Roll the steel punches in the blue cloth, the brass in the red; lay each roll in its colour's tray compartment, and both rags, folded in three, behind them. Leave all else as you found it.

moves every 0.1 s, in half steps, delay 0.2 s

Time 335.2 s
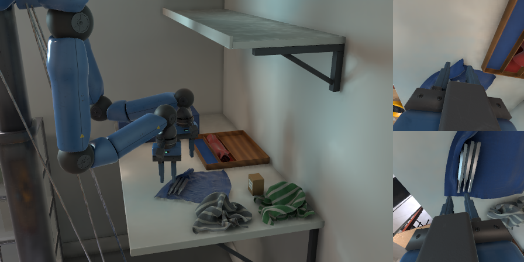C521 R472668562500600500600500493028e414618508 L489667611500600500598500521042e410616616

R472530499500528500500 L506530499
R479526499500520500500 L504528500
R488522500500512500500 L503524499
R496522500500506500500 L500522500
R498520499 L500520500
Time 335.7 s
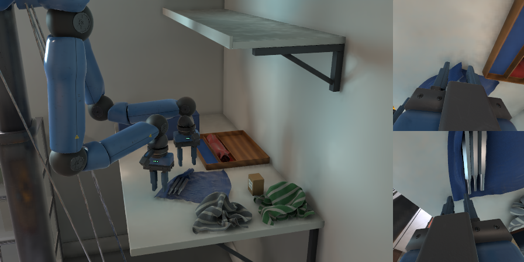C521 R467675562500600500597500474025e411617504 L490674610500600499598500521042e411616616

R500518500500500500497 L500520500
R500516500500500500497 L500518500
R500512500502500501497 L500514500
R500508500 L500510500
R498506499 L500506500
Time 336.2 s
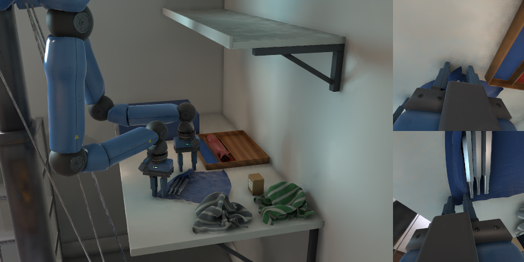C521 R467679562500600500596500473022e411617504 L490679610500600499598500521042e411616616

hold
hold
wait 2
R501506498500500500497 L500502500500500500495
R503506499500500500504 L503502499500500500489
R504506498
